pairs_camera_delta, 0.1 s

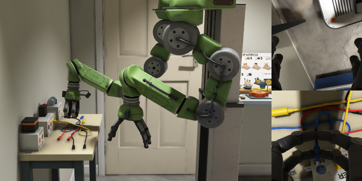R -322 139 1687, -8 100 3, -6 3 -100, 0, tips 19 -7 132, 18 5 132, -18 11 131, -18 -11 131. L -25 190 1309, -5 95 30, 95 14 -29, 126, tips 18 74 147, 18 -74 147, -18 -74 147, -18 74 147. Base. Camera 550, 1 -98 -22

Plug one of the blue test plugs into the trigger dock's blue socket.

R: position x=-5 y=+4 z=-1 rotation rx=-2.7 ry=-3.8 rz=-4.3 grip=+1 thumb thumb_x=+0 thumb_y=+18 thumb_z=-14 index index_x=+0 index_y=-26 index_z=-22 middle middle_x=+0 middle_y=-24 middle_z=-17 ring ring_x=+0 ring_y=+25 ring_z=-18 | base forward=+0 left=+0 turn_left=+0.0
